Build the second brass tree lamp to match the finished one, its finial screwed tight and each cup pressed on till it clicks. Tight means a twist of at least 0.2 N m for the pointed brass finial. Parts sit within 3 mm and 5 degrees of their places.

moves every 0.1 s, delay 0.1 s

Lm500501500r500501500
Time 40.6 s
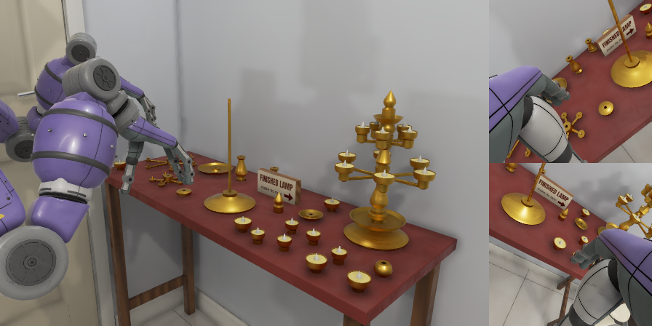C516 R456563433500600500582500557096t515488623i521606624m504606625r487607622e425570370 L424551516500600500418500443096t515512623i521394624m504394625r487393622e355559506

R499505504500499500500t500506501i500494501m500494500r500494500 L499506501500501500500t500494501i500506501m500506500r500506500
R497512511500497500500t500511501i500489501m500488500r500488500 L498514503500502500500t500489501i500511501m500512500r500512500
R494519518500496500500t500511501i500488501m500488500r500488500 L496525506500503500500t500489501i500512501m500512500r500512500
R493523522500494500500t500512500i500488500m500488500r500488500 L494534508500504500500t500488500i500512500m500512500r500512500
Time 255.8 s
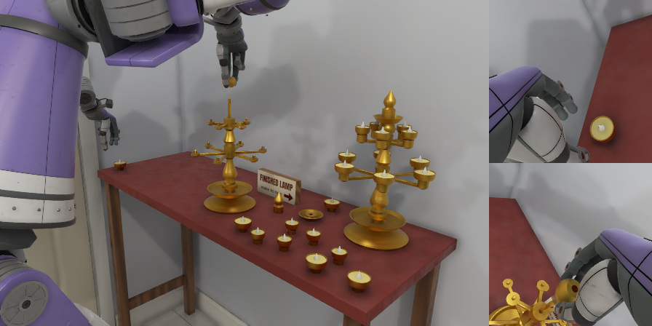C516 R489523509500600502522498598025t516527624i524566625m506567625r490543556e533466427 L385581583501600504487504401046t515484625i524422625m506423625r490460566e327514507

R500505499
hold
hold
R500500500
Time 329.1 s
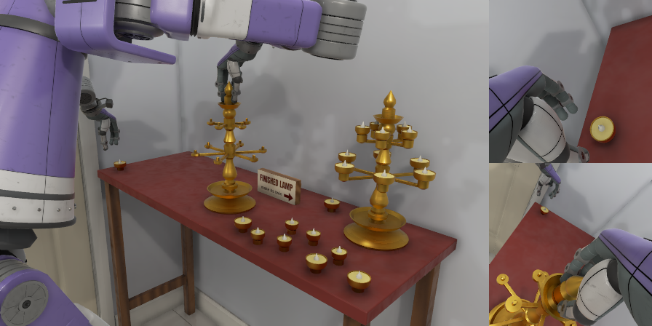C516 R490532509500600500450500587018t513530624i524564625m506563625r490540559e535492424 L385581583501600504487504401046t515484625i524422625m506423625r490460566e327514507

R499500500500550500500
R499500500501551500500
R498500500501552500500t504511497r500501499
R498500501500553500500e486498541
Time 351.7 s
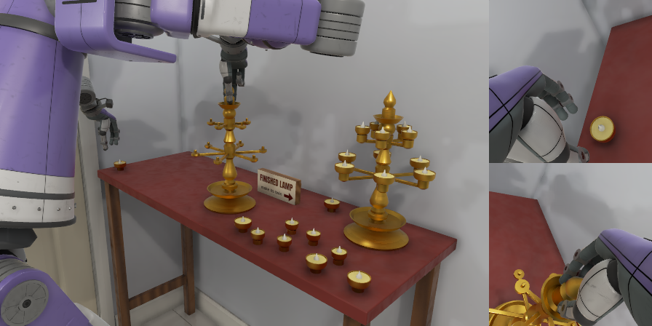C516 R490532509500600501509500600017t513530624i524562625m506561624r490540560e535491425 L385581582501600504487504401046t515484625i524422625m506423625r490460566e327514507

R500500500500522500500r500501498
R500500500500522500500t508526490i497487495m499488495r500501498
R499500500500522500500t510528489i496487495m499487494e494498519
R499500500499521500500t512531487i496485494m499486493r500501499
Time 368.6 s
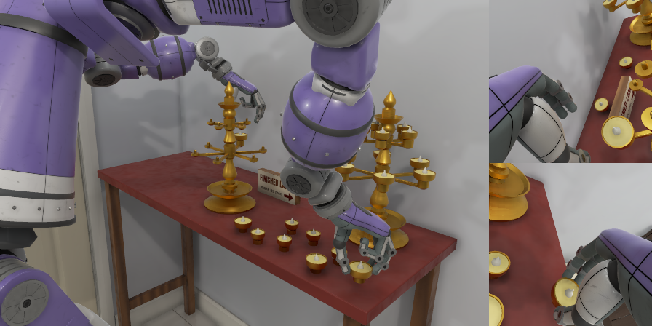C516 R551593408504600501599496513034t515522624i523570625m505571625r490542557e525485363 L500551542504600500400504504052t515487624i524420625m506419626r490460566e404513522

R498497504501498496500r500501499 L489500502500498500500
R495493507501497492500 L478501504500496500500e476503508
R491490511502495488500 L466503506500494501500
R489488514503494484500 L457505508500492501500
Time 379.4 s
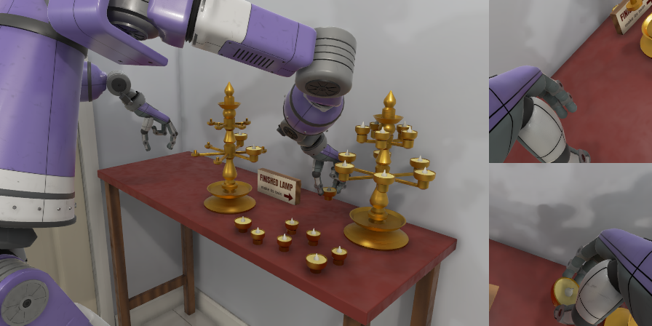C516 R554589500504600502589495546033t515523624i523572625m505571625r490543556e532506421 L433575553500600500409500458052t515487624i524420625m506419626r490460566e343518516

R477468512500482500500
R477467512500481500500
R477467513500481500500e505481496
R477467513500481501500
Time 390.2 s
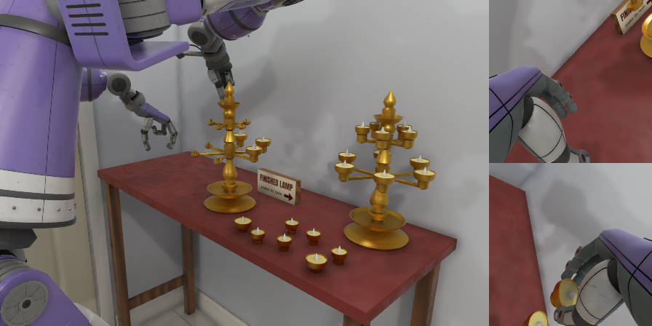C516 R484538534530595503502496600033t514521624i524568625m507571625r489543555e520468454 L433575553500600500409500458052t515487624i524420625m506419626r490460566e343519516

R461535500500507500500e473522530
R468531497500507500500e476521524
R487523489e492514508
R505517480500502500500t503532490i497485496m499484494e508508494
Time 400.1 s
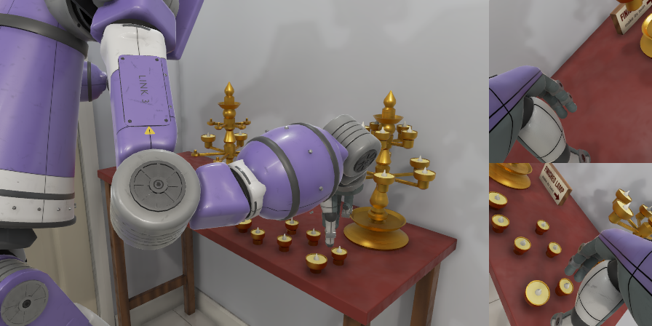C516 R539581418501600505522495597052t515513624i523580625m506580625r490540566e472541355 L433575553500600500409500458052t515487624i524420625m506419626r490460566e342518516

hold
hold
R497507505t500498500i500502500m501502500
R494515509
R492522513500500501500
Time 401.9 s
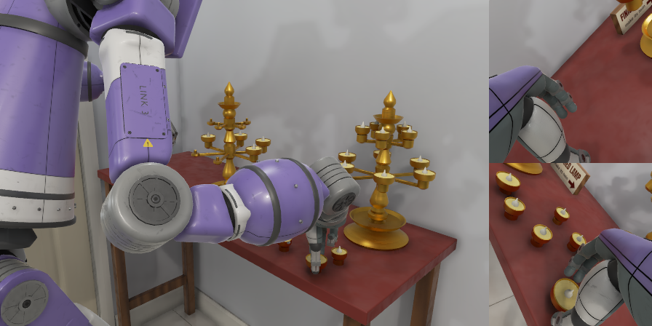C516 R534598424500600505522495597048t515515624i523578625m506578625r490540566e469546361 L433575553500600500409500458052t515487624i524420625m506419626r490460566e342518516

Rt500504500m500495500
Rt500504500i500496500m500495500
Rt500504500i500496500m500495500
Rt500499500i500496500m500495500
Ri500496500m500500499
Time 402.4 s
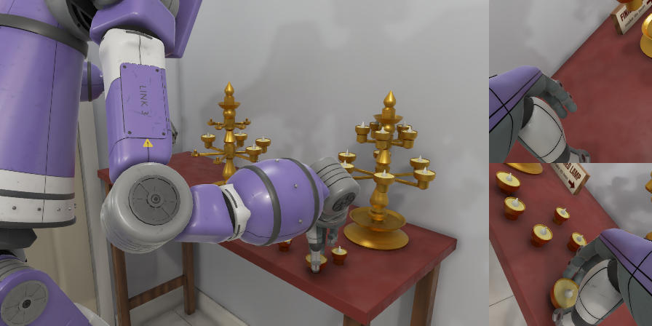C516 R534598424500600505522495597038t515519624i523572625m506572626r490540566e469546360 L433575553500600500409500458052t515487624i524420625m506419626r490460566e342518516

Rt500507499i500498500m500497499
Rt502522495i500494498m499492497r500500498
Rt503534490i499488497m499485495r500500497
Rt503535488i498484495m499482493
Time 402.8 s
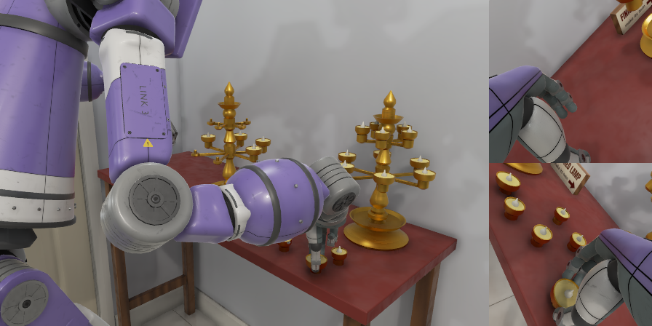C516 R534598424500600505522495597035t515521624i524571625m506571625r490540565e469546361 L433575553500600500409500458052t515487624i524420625m506419626r490460566e342518516

Ri498483495m500481493r500500497
R500498500i498482495r500500497
R500494500
R500490500t503534488r500500497
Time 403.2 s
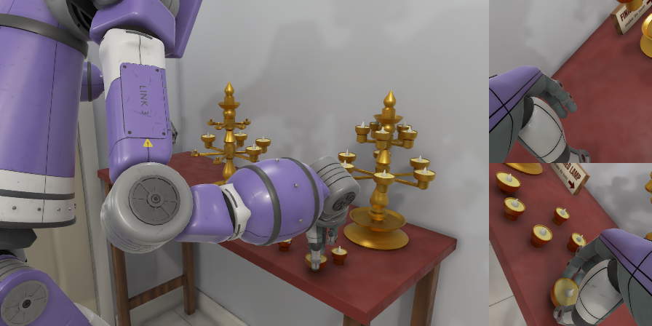C516 R534598424500600505522495597034t515522624i524570625m506571625r490540561e469546360 L433575553500600500409500458052t515487624i524420625m506419626r490460566e343518516

R500487500
R500489500e500500500
Rr500501498
hold
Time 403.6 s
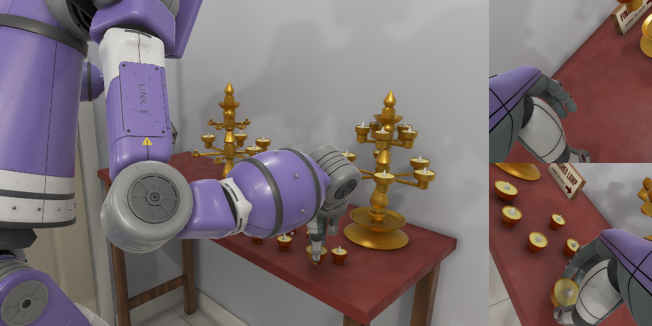C516 R534593424500600505522495598034t515522624i524570625m507571625r490540559e469545360 L433575553500600500409500458052t515487624i524420625m506419626r490460566e342518516

hold
R490496502503498499500r500501499
R478493503507496498500
R465490505512493498500
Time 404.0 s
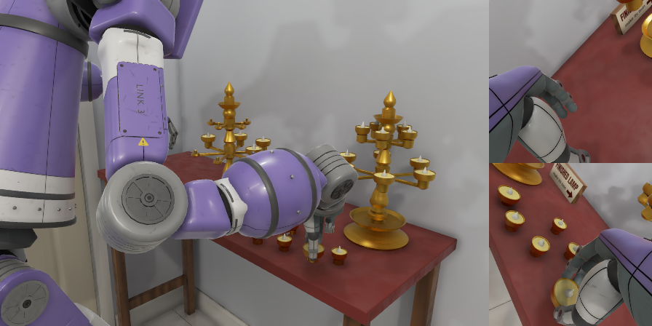C516 R531592425501600508520492598034t515522624i524570625m507571625r490542557e468545359 L433575553500600500409500458052t515487624i524420625m506419626r490460566e342518516

R457487508515491498500t504534488r500501499
R455485513515490498500e469486485
R454484518515490499500e481480479
R456484523514490500500e490480480
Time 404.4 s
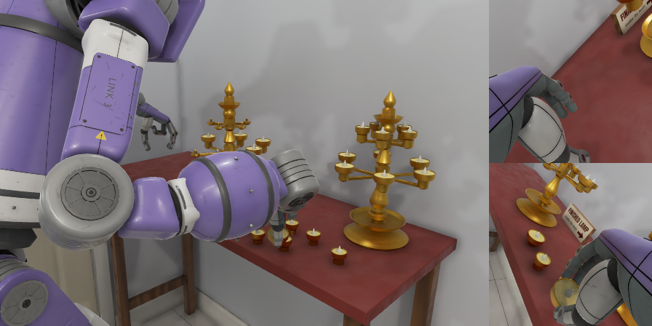C516 R513586430502596529506471596033t515522624i524570625m507571625r490543556e454542355 L433575553500600500409500458052t515487624i524420625m506419626r490460566e343518516

R459483528512490501500e496488488
R461482533510489501500e499497498
R463482537508489501500e502506506
R468481540505490501500e509512511
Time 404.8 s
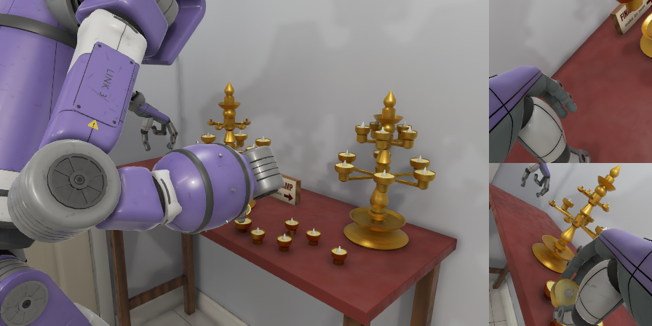C516 R495578443496590544492456589033t515522624i524570625m507571625r490543556e450537349 L433575553500600500409500458052t515487624i524420625m506419626r490460566e342518516

R471482541502490501500e516517516
R472481544499489500500e523522523
R474481545496489499500e527525532
R475480547494489499500e531529543
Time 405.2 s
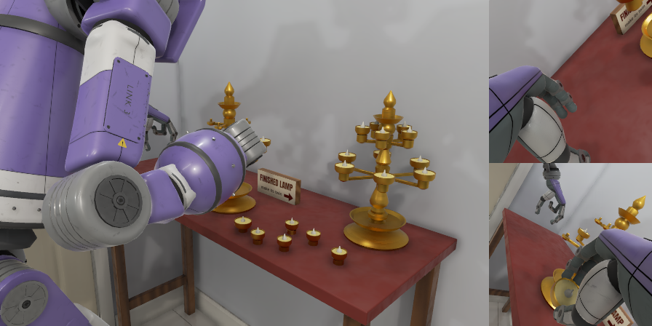C516 R482570462489589543478455587033t515522624i524570625m507571625r490543556e456544356 L433575553500600500409500458052t515487624i524420625m506419626r490460566e342518516

R475481547492490498500e533529555
R475481547490490496500e534527567
R475480546488490495500e532521577
R473480544487490494500e527513584
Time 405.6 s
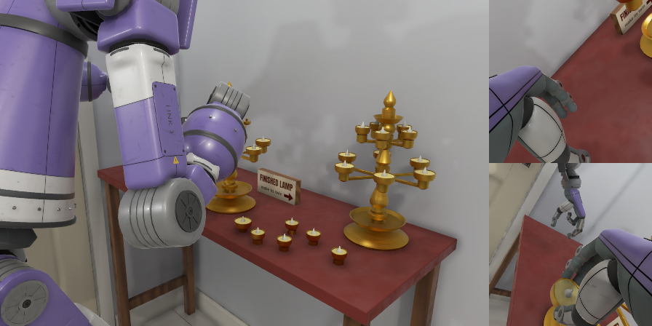C516 R471562482488595529463468587033t515522624i524570625m507571625r490543556e470556380 L433575553500600500409500458052t515487624i524420625m506419626r490460566e343518516

R473481541487491494500e522503584
R475483537487491493500e526492577
R482486533488492493500e532482566
R501493524493495496500e531481539
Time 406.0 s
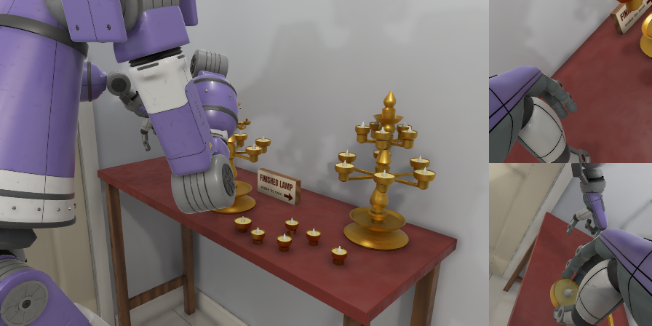C516 R460555498495600508449491586033t515522624i524570625m507571625r490543556e481558415 L433575553500600500409500458052t515487624i524420625m506419626r490460566e343518516

R518499517e523487515
R521505509500499501500
R516507505
R509505502
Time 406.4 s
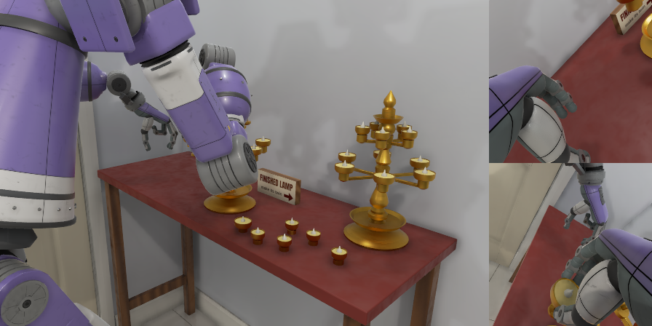C516 R466556504497600503446496584033t515522624i524570625m507571625r490543556e491552425 L433575553500600500409500458052t515487624i524420625m506419626r490460566e343518516

hold
hold
hold
R500501500
R500503499
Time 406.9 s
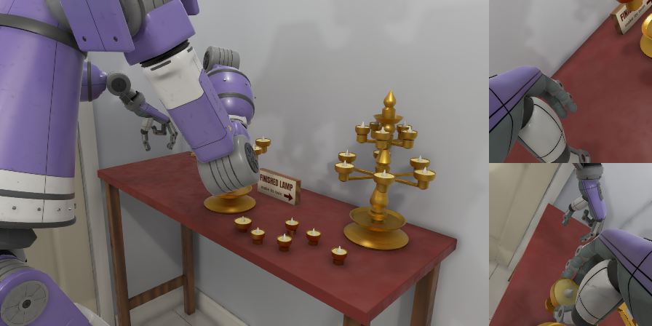C516 R467557504497600504446495584033t515522624i524570625m507571625r490543556e492552424 L433575553500600500409500458052t515487624i524420625m506419626r490460566e342518516

R500506499
R499509499t505534488i497483495
R499510500
R500509500
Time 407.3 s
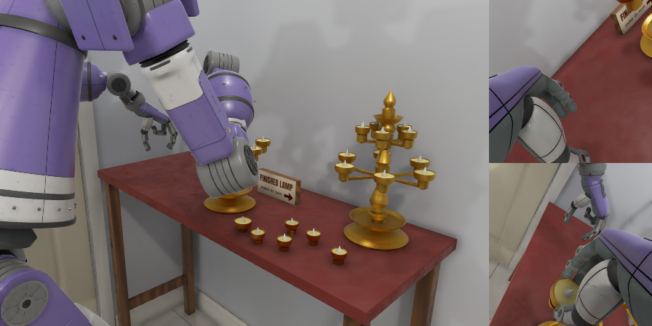C516 R467560504497600504446495584033t516522624i524570625m506571625r490543556e492552423 L433575553500600500409500458052t515487624i524420625m506419626r490460566e342518516

R500506500
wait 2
R500503499t503526492i498487497m500486495
R500502499t501509498i499495499m500495499
R500501499t500499500i500501500m500501500
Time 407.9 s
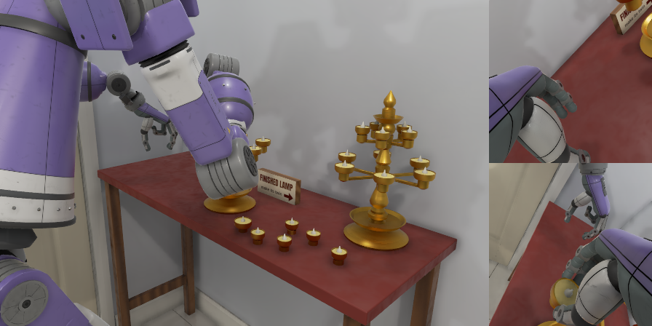C516 R467560504497600504446495584034t516522624i524570625m506571625r490543556e491552422 L433575553500600500409500458052t515487624i524420625m506419626r490460566e343518516

R499498499t500499500i500501500m500501500
R499489499t500498500i500502500m500502500
R495479498t500498500i500502500 L500500498
R483476495500501500500t500494500i500505500m500505500r500499502 L501500488501501500500
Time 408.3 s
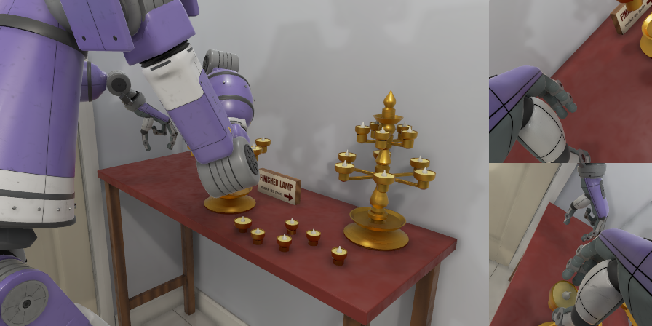C516 R467557504497600504446495584038t516519624i524572625m506573625r490543556e492552423 L433575553500600500409500458052t515487624i524420625m506419626r490460566e342518516

R475476490500502500500t500493500i500507500m500507500r500499505 L503501476501502500500
R495473487500508500500t500495500r500499505e505495506 L504502462502503501500
R523470486500513500500r500499505e531484498 L504503452503504501500
R540468485500515500500r500499505e550474490 L505503445504505501500
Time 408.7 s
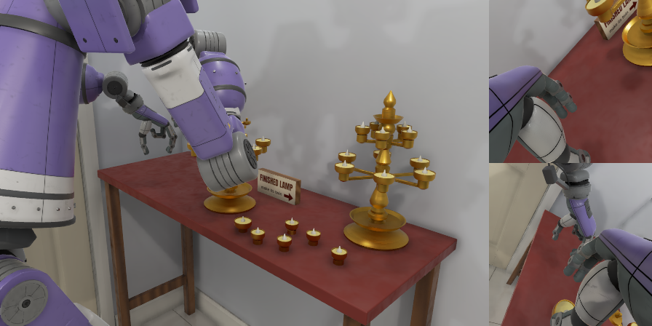C516 R463546500498600504453495588051t516513624i524579625m506580625r490542561e492551427 L434576541499600503408500462052t515487624i524420625m506419626r490460566e341519515

R544470483500515500500r500499504e554467483 L504502444503505501500
R544471482500515500500r500499503e548467478 L503502444503505501500
R542473481500514501500t500501500e540467474 L502503445503505501500
R542475479500514501500e530472472 L504503445503504501500
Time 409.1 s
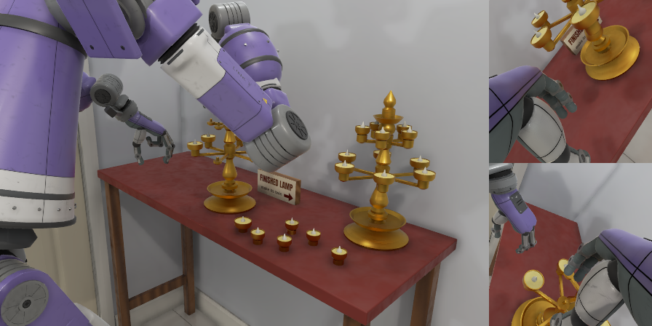C516 R482533492499600505474495596052t515513624i524580625m506580625r490540565e513538421 L436577517498600509405501468052t515487624i524420625m506419626r490460566e339524510

R544478476500515500500 L506503446504504501500
R545482473499515500500e519477461 L510503445504505501500
R544487471499515500500e517474453 L514502446503505501500
R544492469500515500500e508480449 L520503448503505500500
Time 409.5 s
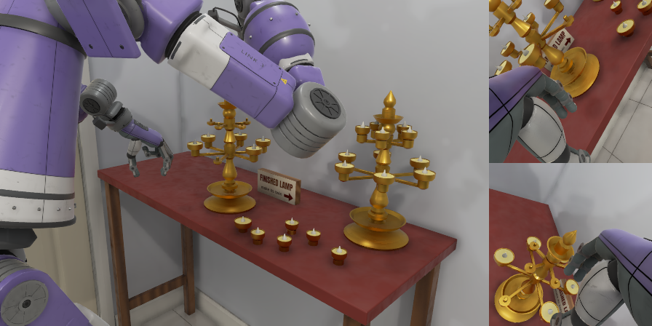C516 R501524482499600505496495600051t515513624i524580625m506580625r490540566e524528406 L439578494498599514403502475052t515487624i524420625m506419626r490460566e343535503

R541499467500514500500e497492451 L526503453504505500500
R540506464500515499500e487502454 L534503458504505501500
R538513463499515499500e478513460 L541503464504505501500
R535521464499515500500 L546503473504505500500
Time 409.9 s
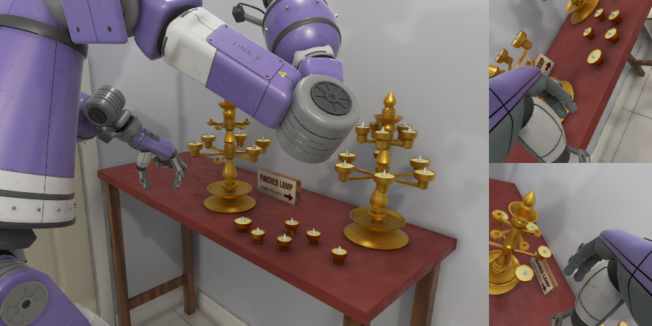C516 R518524467501600506518494598051t515513624i524580625m506580625r490540566e523523385 L452579475499598520402502482052t515487624i524420625m506419626r490460566e360549494

R532528464499515500500 L551502479504505500500
R528533465499515499500 L552502487503505500500e553503491
R525537466499515499500 L554501493503505499500e551498495
R522540468500515500500 L551501498503505499500e545494496
